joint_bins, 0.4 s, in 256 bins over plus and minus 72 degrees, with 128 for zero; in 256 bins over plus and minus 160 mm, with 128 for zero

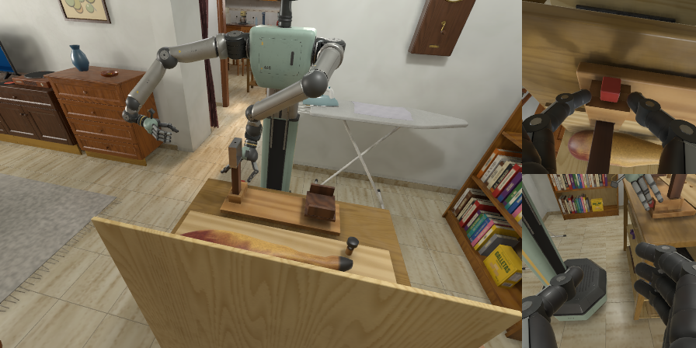R joints 73 70 -137 51 -26 100 96, 352 -513 160, -2 95 -31, 100 2 -1, 55, tips 0 -37 145, 23 36 146, 0 36 147, -23 35 147. L joints 83 -4 -123 93 -57 -39 98, 501 -72 69, 50 -7 -86, -1 100 -9, 38, tips 0 29 145, 23 -97 133, 0 -27 146, -23 -99 132. Torso joints 826. Base. Camera 1362 197 746, -79 -17 -59, -24 97 4

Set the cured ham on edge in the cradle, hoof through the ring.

128 128 128 128 128 128 128 113 128 128 128 128 128 128 128 128 128 128 128 128 127 117 136 124 114 130 137 77 128 128 128 128 126 127 128 128 128 128 128 127 128 128 128 128
